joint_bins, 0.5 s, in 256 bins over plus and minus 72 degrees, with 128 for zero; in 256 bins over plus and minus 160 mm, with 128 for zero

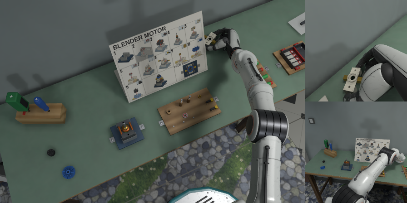R joints 37 72 54 -74 -17 136, 864 -466 823, 69 31 -66, 41 -91 0, 56, tips 21 12 177, 21 118 178, 9 62 105, -14 57 93, -31 55 85. Torso joints 527. Base. Camera 299 199 1928, 34 -20 -92, -49 -87 0

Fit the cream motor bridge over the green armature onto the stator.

128 128 128 128 128 128 68 128 131 128 128 122 128 128 128 128 128 128 128 128 128 128 128 128 128 128
